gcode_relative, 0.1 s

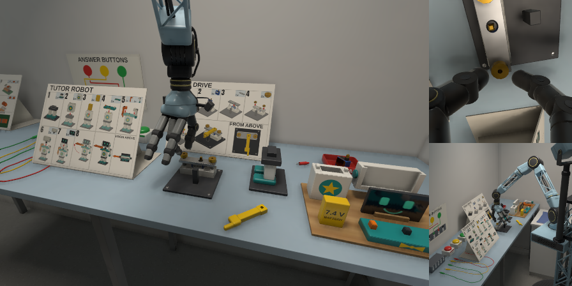R 685 45 102, -3 0 -100, -100 -9 3, 27, tips 0 -26 176, 30 121 160, 0 24 178, -30 121 160. Base. Camera 246 -341 369, 78 48 -41, 53 -85 0

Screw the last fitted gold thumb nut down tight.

G91 G1 X0.0 Y0.0 Z0.0 A0.0 B0.0 C0.0 S27.4
M100 (index) 0.0 1.1 -1.3
M100 (ring) 0.0 0.9 -1.0
